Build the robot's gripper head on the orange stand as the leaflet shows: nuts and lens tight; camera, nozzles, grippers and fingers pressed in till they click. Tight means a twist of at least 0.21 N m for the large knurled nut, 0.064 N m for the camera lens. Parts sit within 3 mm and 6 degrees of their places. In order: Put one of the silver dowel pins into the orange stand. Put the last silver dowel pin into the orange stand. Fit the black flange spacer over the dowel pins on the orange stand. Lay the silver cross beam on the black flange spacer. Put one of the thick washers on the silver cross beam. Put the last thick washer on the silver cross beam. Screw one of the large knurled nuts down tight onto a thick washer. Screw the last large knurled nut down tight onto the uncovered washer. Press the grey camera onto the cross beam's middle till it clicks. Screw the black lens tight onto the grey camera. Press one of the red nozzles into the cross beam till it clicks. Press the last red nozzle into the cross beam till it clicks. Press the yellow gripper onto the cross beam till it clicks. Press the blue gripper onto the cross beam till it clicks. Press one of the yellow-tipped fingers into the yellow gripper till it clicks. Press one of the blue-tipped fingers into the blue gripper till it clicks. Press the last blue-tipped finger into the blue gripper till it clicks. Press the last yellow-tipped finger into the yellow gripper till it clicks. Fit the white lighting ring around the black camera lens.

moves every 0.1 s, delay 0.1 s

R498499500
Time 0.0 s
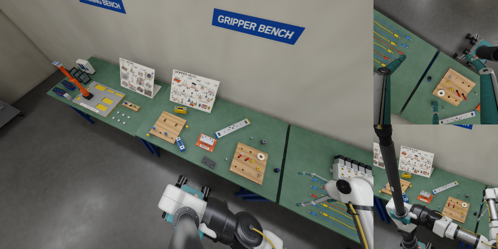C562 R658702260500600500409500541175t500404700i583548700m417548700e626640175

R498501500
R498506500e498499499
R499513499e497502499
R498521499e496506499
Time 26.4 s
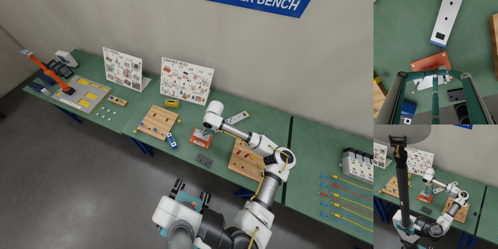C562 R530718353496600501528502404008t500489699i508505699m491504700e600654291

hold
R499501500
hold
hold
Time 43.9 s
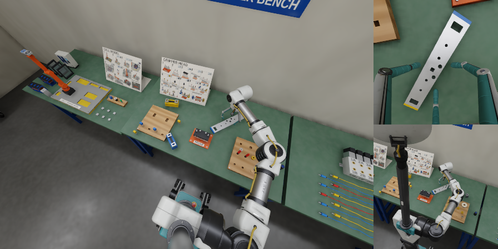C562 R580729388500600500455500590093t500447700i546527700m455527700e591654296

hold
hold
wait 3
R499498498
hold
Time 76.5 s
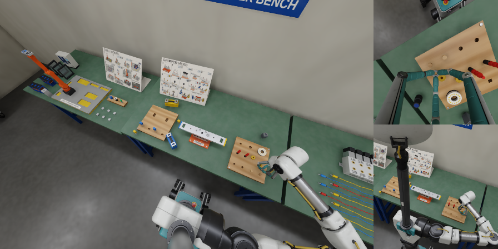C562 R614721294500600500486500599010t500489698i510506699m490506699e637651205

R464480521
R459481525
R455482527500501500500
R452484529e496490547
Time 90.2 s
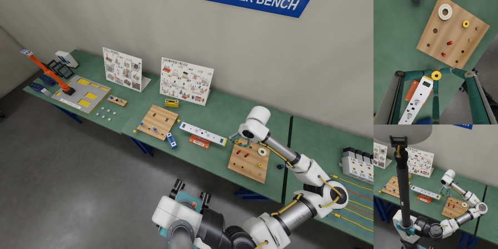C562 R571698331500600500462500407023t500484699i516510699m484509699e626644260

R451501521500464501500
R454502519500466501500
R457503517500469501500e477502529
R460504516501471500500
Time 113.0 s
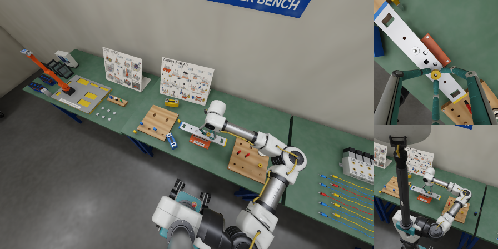C562 R533711347500600499600500492030t500479699i519511699m482511699e603644288

R498499500500429500500
R499498500500429500500
R499499499500429500500
R499499499501428500500e502504499
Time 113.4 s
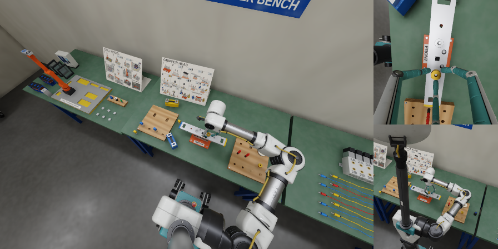C562 R533711347500600499566500575033t500478699i520511700m480511700e603646289

R498499499501428500500
R498499500500428500500
R499499500500429499500
R499499500500429499500e500504500
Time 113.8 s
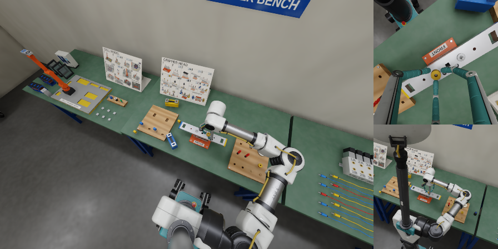C562 R533711347500600500483500599033t500478699i520511700m480511700e603647288

R499499499500429500500
R499499499500428500500
R499499499500428500500e500503500
R499499500500428499500
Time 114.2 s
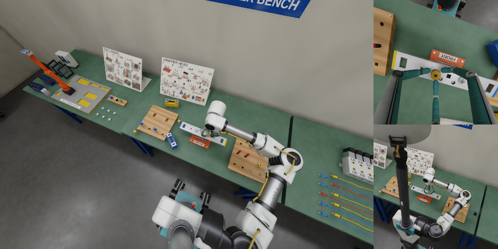C562 R533711347500600500419500559033t500478699i520511700m480511700e603649289

R498499500500429499500
R498499499500429500500
R498499499500429500500e500503500
R499499499500428500500
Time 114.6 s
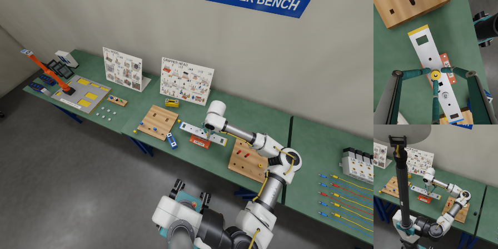C562 R533711347500600500407500464033t500478699i520511700m480511700e603650289

R499499500501428500500
R499499500500428500500
R499499500500429500500e500501500
R499499499500429500500
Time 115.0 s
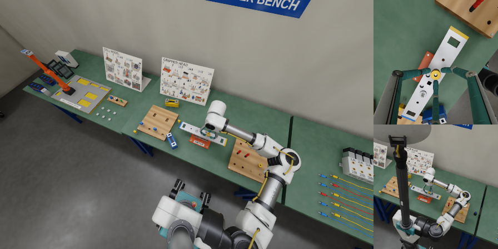C562 R533711347499600500469500405033t500478699i520511700m480511700e603652289

R498499499501429500500
R499499499501428500500
R499499500500441500500t500505500i495498500m504497500
R498499500500465500500
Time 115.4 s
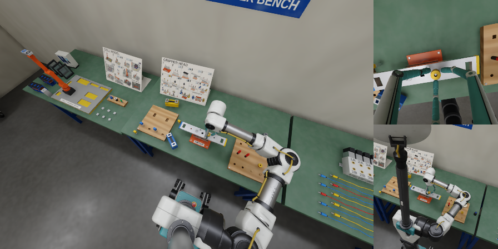C562 R533711347500600500554500416033t500478699i520511700m480511700e603652289

Rt500505500i495497500m505497500
Rt500501499i499499499m502499499
Rt500508497i490493496m511494496
Rt500515495i481488492m519489492
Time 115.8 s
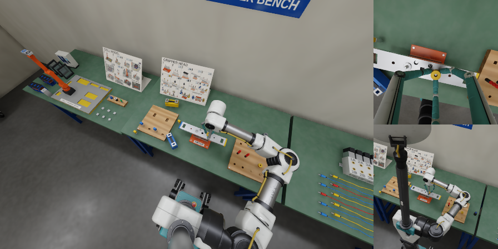C562 R533711347499600500577500436025t500482699i516510699m484509699e603653289

R499499499t500520493i475485489m524486490
hold
Rt500518494
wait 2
R499498499500525500500e500496500
R499499499500550500500
R499499499500567500500
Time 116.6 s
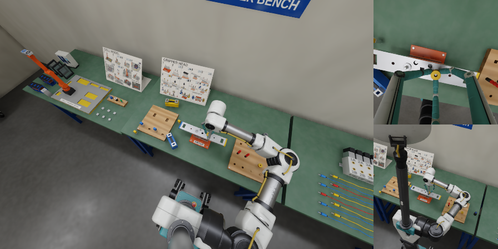C562 R533712347499600500572500430022t500483699i515509699m485509699e603653289

R499499499500571500500
R499499499500572500500e500497500
R499499499500572499500
R499499499500573500500
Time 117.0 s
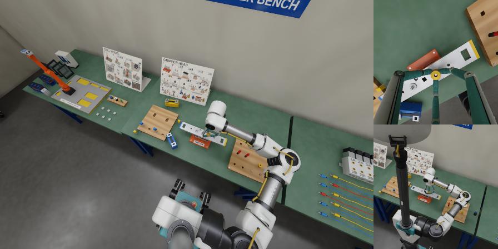C562 R533712347499600500495500400022t500483699i515509699m485509699e603652289

R499499499500573500500e500497500
R499499499500573500500
R499499499499572500500
R498499499500572500500e500497500
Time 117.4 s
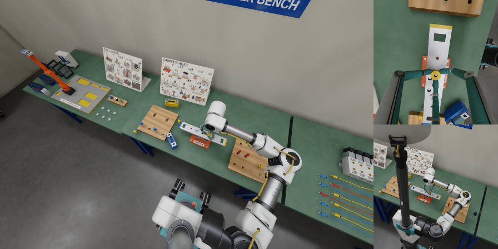C562 R533712347500600501419500442022t500483699i515509699m485509699e603651288

R499499499500572500500
R498498499500573500500
R499499499500573500500
R499499499500573500500e500496500
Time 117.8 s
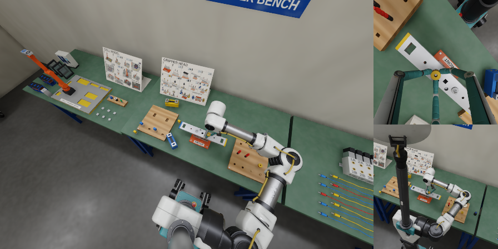C562 R533712347500600500404500527022t500483699i515509699m485509699e603650289

R499499499500572500500
R499499499500572500500
R499499500500573500500
R499499500500573500500e501496499
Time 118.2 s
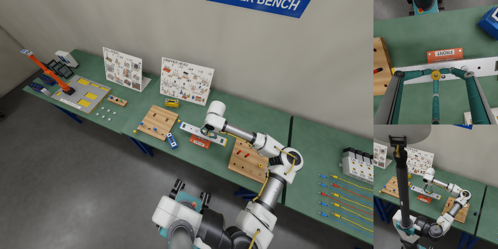C562 R533712347500600500461500592022t500483699i515509699m485509699e603648288

R499499499500573500500
R499499499500572500500
R499499499500572500500
R499499499500572500500e501495499
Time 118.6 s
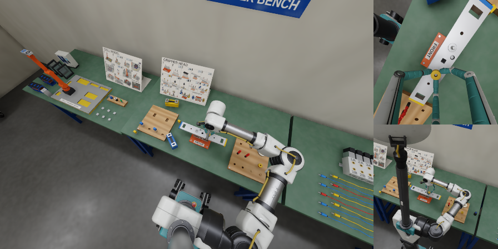C562 R533712347500600500548500588022t500483699i515509699m485509699e603647288

R499499499500573500500
R499499499500573500500
R499499499500569500500
R499499499500548500500i475487490
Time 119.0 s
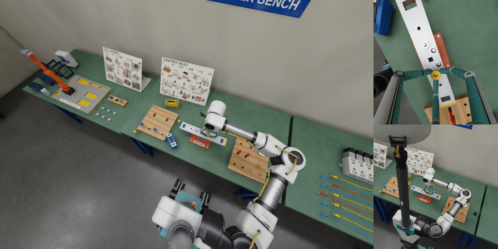C562 R533711347500600499598500518022t500483699i516509699m485509699e603645288

hold
hold
hold
hold
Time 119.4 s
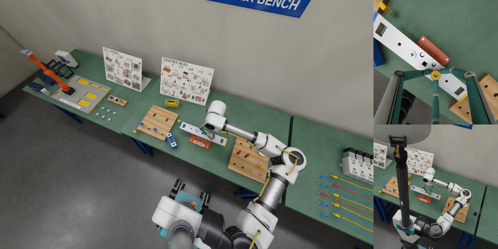C562 R533711347499600499597500476022t500483699i515509699m485509699e603645288

Rt500509498i487493496m511493496
Rt500501500i500500501m500500501
Rt500499500i501500500m499500500
Rt500499500i501501500m499501500
Rt500498499i501501499m498501499
R498499500
hold
Ri501501500m499501500
R499499499500488499500t500499501m499501501
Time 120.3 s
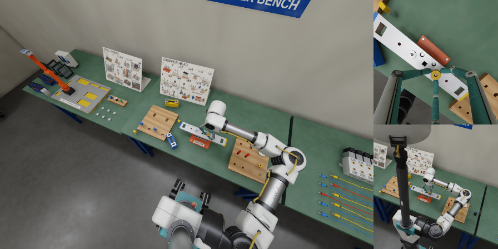C562 R533711347499600499597500476029t500479698i518510699m482510699e603645288

R499499499500465499500i501501500e500500500
R498499499500445500500t500499501m499500501
R498499500500435500500m499500500
R499499500500432500500
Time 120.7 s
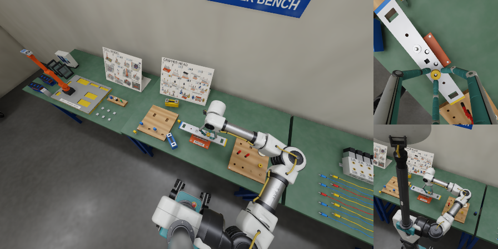C562 R533711347500600499599500511032t500478699i519511699m481511700e603645288

R499499500500431500500e501503499
R499499499500431500500
R499499499500431500500i501500500
R499499499500431500500
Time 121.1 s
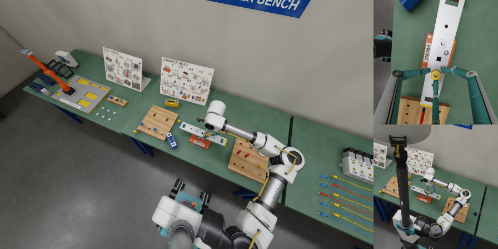C562 R533712347500600500558500581032t500478700i519511699m480511700e603646289

R499499500500431500500
R498499500500431500500e502503499
R498499499500431500500
R499499499500431500500
